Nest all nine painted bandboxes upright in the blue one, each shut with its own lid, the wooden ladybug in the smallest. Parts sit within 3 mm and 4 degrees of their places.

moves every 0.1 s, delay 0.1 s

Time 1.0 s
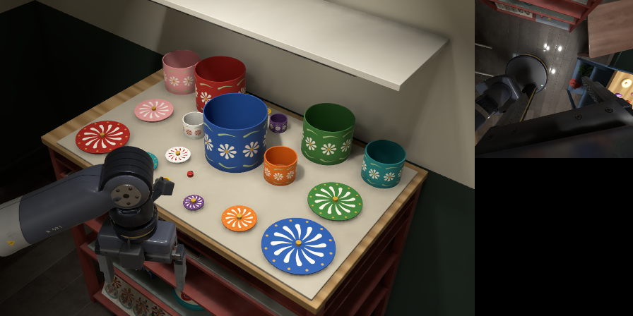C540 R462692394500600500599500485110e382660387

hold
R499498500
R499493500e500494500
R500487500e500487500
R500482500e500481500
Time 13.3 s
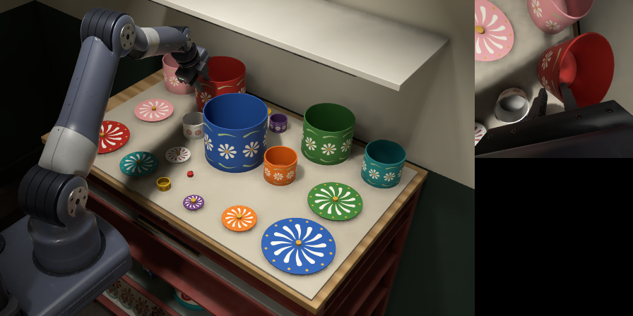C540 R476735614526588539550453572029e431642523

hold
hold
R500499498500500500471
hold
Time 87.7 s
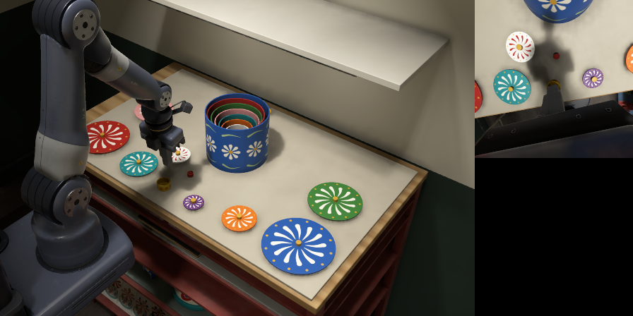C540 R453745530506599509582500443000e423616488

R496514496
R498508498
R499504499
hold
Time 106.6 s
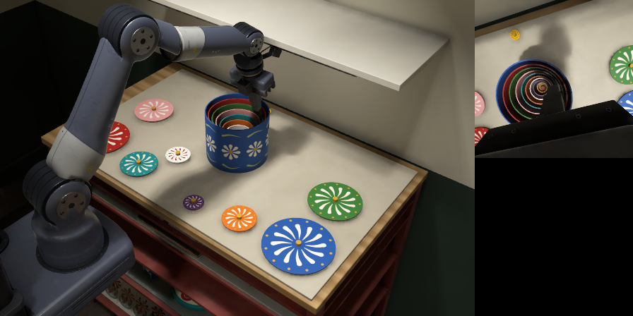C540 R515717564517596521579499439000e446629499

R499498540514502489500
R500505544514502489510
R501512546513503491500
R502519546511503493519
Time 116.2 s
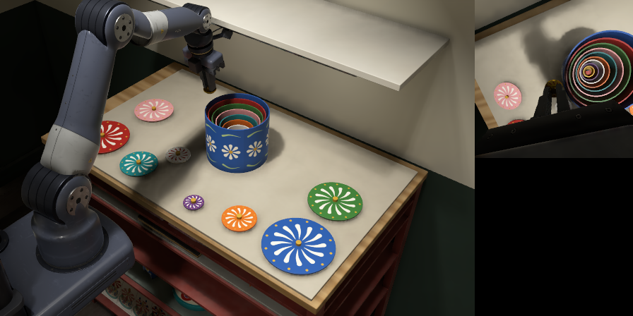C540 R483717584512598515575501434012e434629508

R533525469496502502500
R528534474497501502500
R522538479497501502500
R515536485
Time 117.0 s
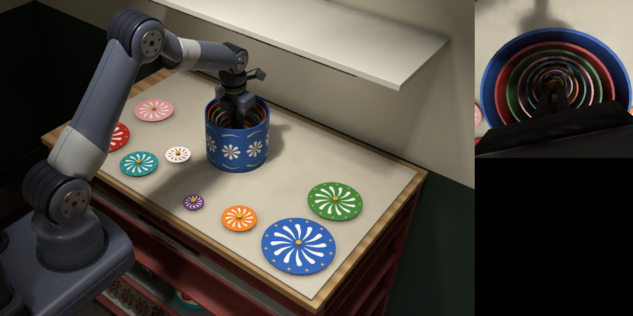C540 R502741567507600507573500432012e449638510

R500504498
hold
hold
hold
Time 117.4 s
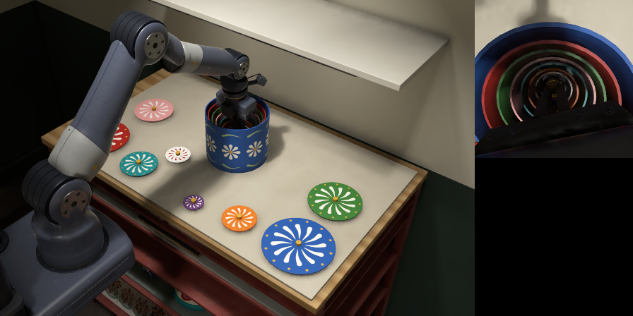C540 R502743566507600507573500432012e450638510

R499500500
R499503499
R499505499
R499505498
R499504499
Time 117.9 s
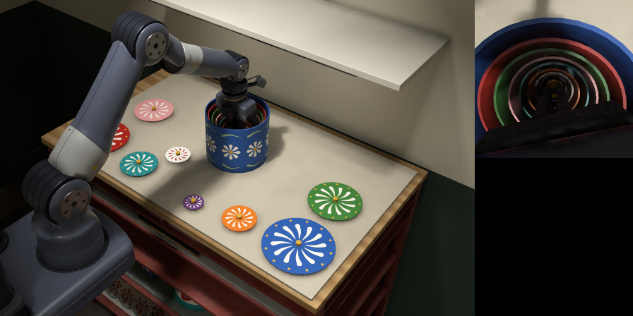C540 R502745566507599507573500432012e450639511

R500504499
R500504499
R500503499
R500502500
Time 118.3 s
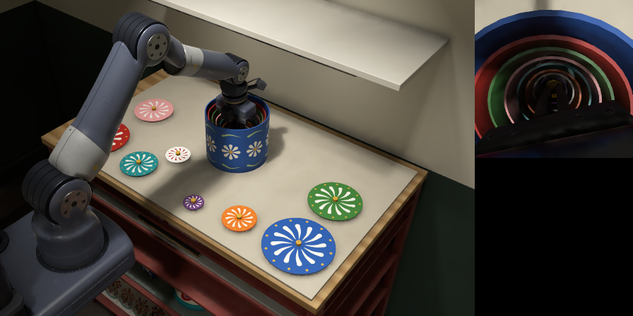C540 R502747566507600507573500432012e451639511

hold
hold
R500499500
hold
R499500499500500500510
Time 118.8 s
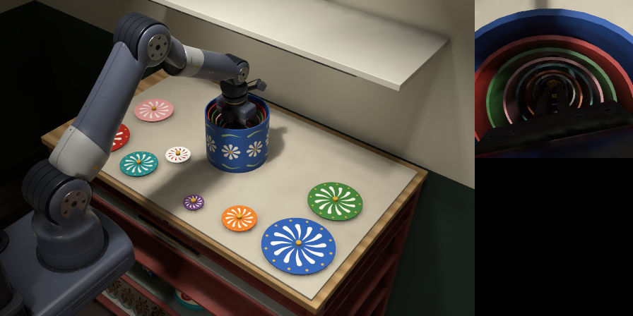C540 R502747567507600507573500432012e451640512

R499500499500500500506
hold
hold
hold
hold
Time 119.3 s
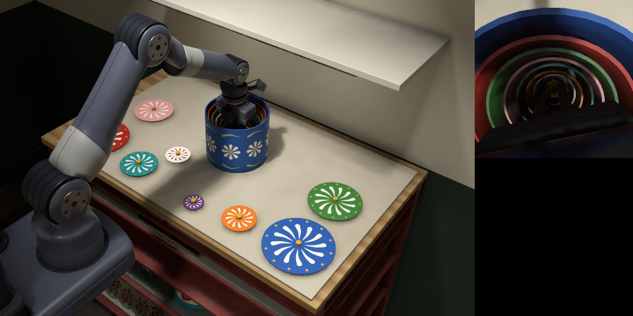C540 R502748567507600507573500432018e451640512

R500499499500500500489
hold
hold
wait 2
R499499498
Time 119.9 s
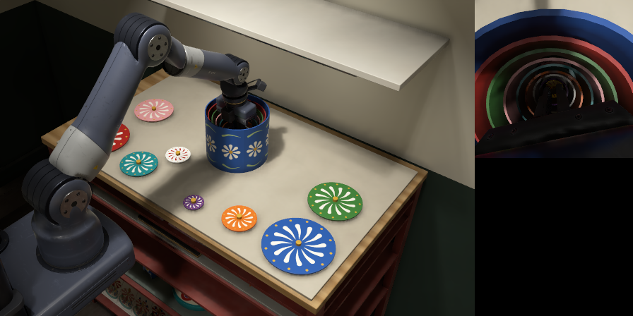C540 R502748567507600507573500432012e451640512

hold
R499499498
hold
hold
hold
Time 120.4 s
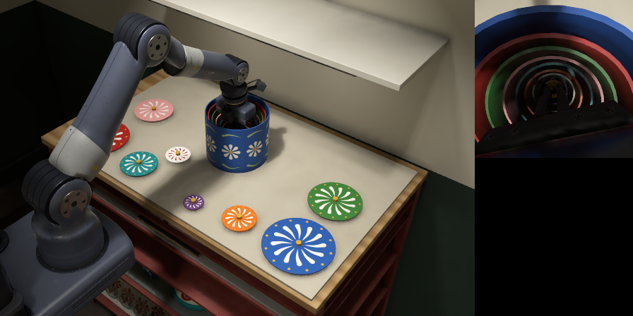C540 R502748566507600507573500432012e451640511

hold
R499499499500500500510
R499500499500500500506
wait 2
R500499499
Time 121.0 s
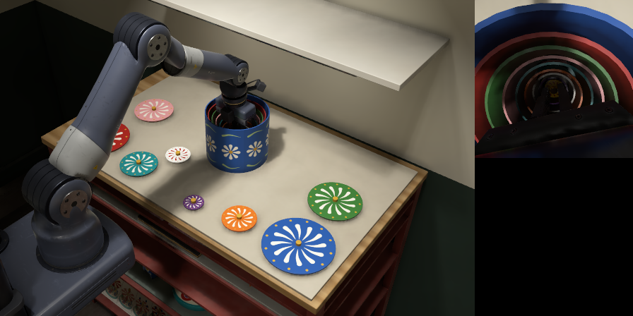C540 R502748566507600507573500432018e451640512

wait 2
R499488498
R498477497
R495467492500501500500
R492461486
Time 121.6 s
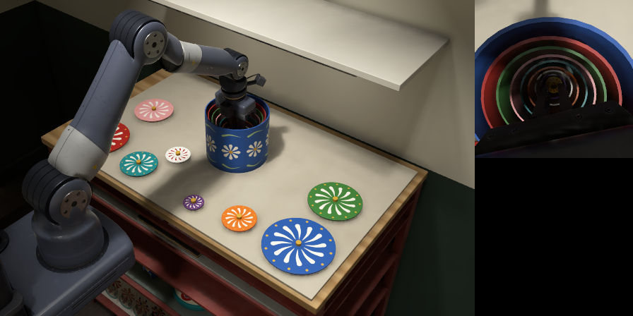C540 R501739565507600507573500431018e448636508

R487459478500502500500
R483462472500503500503
R481469466500504500500
R479479462499504500506
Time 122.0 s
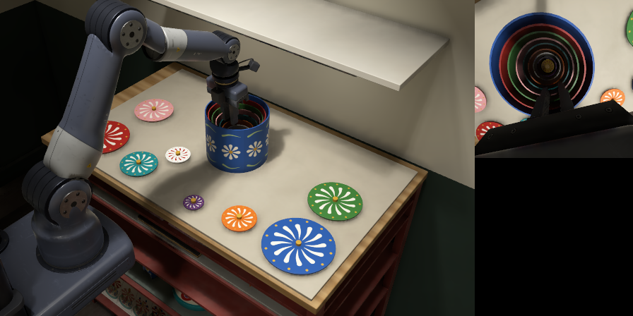C540 R495724554507599507570500428021e438624496

R477492458499504500500
R477505457500504500504
R478515457500504501500
R479522459500504501500
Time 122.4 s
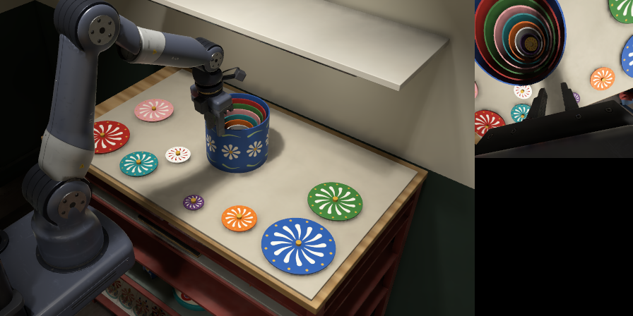C540 R485724536508599506565500424030e429617485

R479526461500503500500
R480529462500503500500
R483530466500503500500
R486530470500503500500
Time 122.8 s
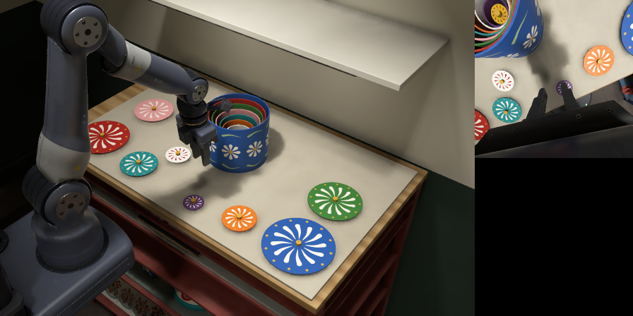C540 R476737520508599506562500421030e427615480

R489528478500502500500
R492525484
R495520490500501500500
R497514495
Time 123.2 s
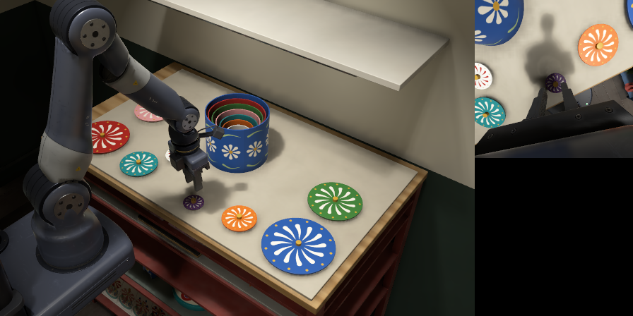C540 R472747512508599506560500420030e432617482

R499509498
R500504499
hold
hold
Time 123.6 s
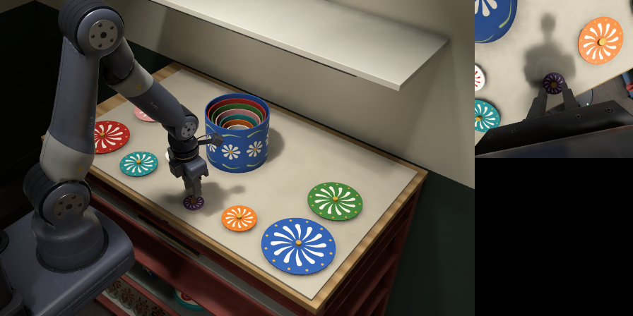C540 R472750512508599506559500420030e434618483

hold
R500500500
hold
R500500500
hold
R500500500
hold
R500502500
R499511500
R499520499500500500494
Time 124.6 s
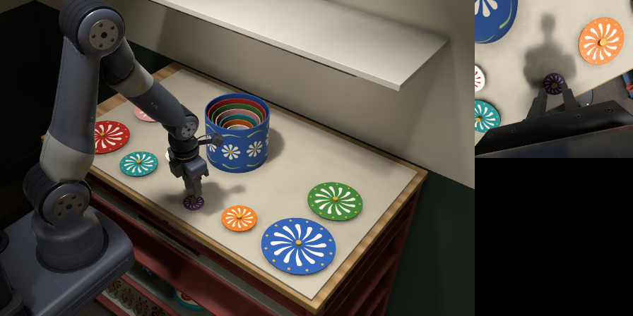C540 R472751512508599506559500420030e435619485

R499521499
R500516500
R500508500
hold
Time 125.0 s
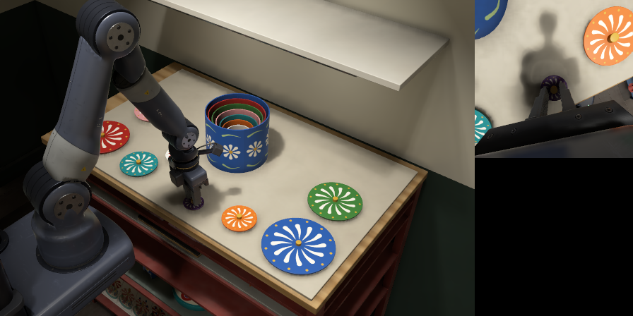C540 R472759512508599506559500420024e441622489

hold
R500499499500500500482
hold
R500500500
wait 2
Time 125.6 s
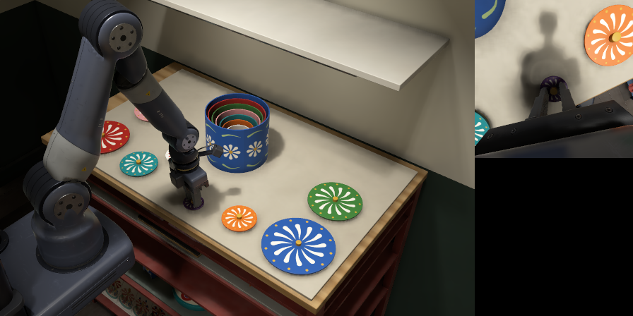C540 R472759512508599506559500420024e441622489

hold
hold
hold
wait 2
R501488502
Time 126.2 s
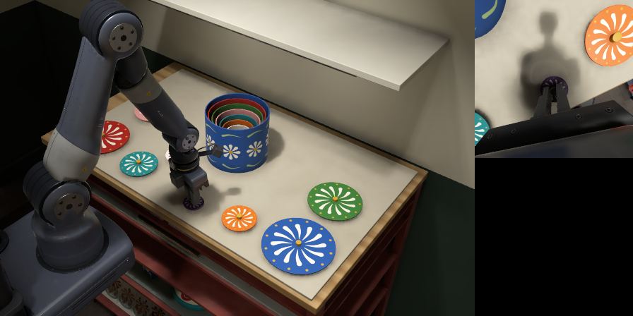C540 R472759512508599506559500420012e441622489

R503475505
R506464510500499500500
R509458516500498500500
R512455522500497500500
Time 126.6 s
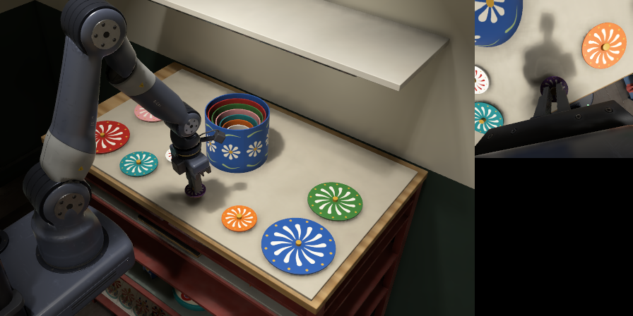C540 R475745517508599506561500420012e432617483

R514454526500497500500
R515455528500497500500
R516457530501497500500
R518462533501497500500
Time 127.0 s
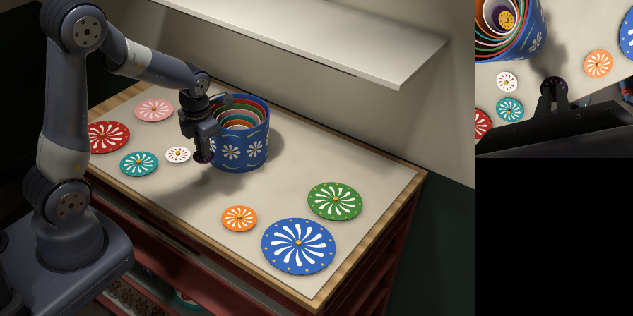C540 R480728527508599507564500423012e427615481

R520468537500497500500
R523480541500496500500
R525492544500496500500
R525506545500497500500
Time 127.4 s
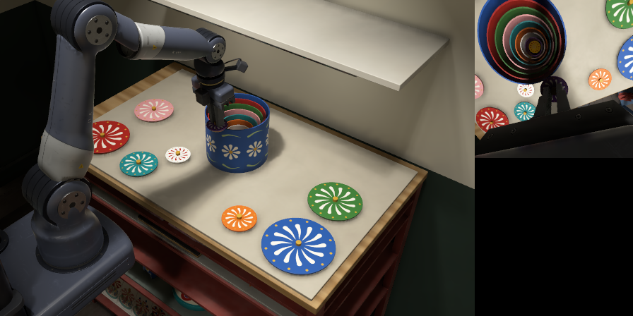C540 R491716546507599507568500427012e433619489

R524518543500497500500
R520529536501496500500
R516536528501497499500
R511535519501498499500
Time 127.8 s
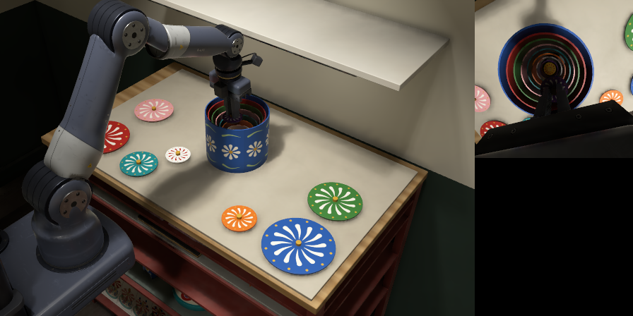C540 R499726561506600507572500430012e442628501

R507531513
R504524507501499500500
R502517503
R501509500
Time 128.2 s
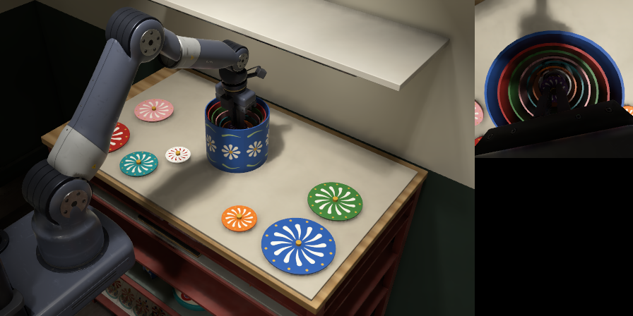C540 R502739567507599508573501431012e449636509

R500503499
hold
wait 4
R499499498
hold
